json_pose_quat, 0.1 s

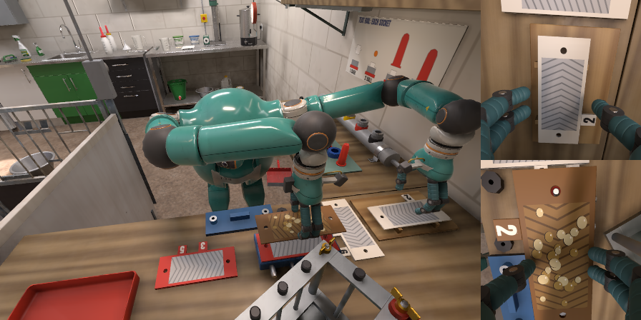R 489 117 127, 1 1 -100, 100 0 1, 58, tips 0 -37 145, 12 38 147, -12 38 147. L 451 444 101, 0 0 -100, -100 0 0, 68, tips 0 43 145, 12 -42 147, -12 -42 147. Base. Camera 797 -46 552, -80 8 -60, 13 99 -5
{"right": {"position": [0.489, 0.117, 0.127], "rotation": [0.001, 0.708, 0.706, 0.008], "gripper": 0.058, "thumb": [0.000, -0.037, 0.145], "index": [0.012, 0.038, 0.147], "middle": [-0.012, 0.038, 0.147]}, "left": {"position": [0.451, 0.444, 0.101], "rotation": [0.003, 0.705, -0.709, 0.000], "gripper": 0.068, "thumb": [0.000, 0.043, 0.145], "index": [0.012, -0.042, 0.147], "middle": [-0.012, -0.042, 0.147]}, "base": [0.000, 0.000, 0.000]}

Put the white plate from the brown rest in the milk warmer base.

{"right": {"position": [0.489, 0.098, 0.135], "gripper": 0.043, "thumb": [0.000, -0.005, 0.134], "index": [0.012, 0.012, 0.141], "middle": [-0.012, 0.011, 0.140]}, "left": {"thumb": [0.000, 0.044, 0.145], "index": [0.012, -0.043, 0.147], "middle": [-0.012, -0.043, 0.147]}}
